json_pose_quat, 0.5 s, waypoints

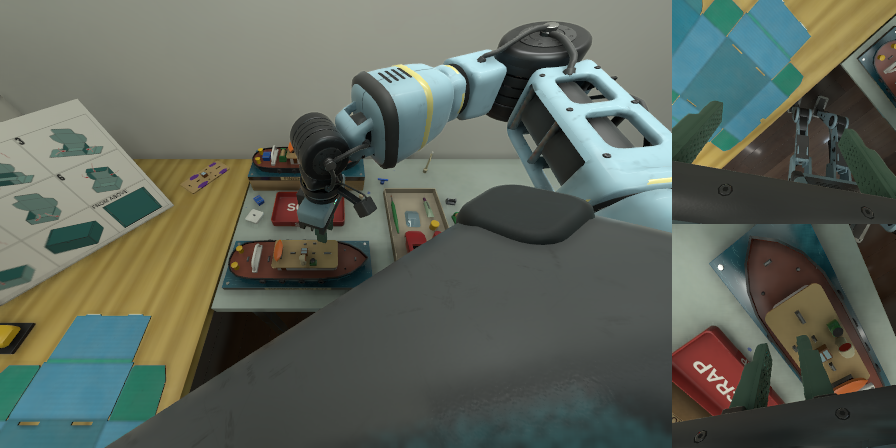R 406 -163 117, -1 1 -100, -61 80 1, 25. L 399 297 402, 0 0 -100, 0 -100 0, 110. Base. Head -32 54. Camera 168 -39 518, 49 -31 -81, -54 -84 0
{"right": {"position": [0.406, -0.163, 0.117], "rotation": [0.005, 0.320, -0.947, -0.005], "gripper": 0.025}, "left": {"position": [0.399, 0.297, 0.402], "rotation": [0.001, 1.000, -0.001, 0.001], "gripper": 0.110}, "base": [0.000, 0.000, 0.000], "head": [-0.565, 0.950]}

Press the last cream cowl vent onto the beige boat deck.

{"right": {"position": [0.454, -0.241, 0.107], "rotation": [0.002, -0.020, -1.000, -0.001]}}
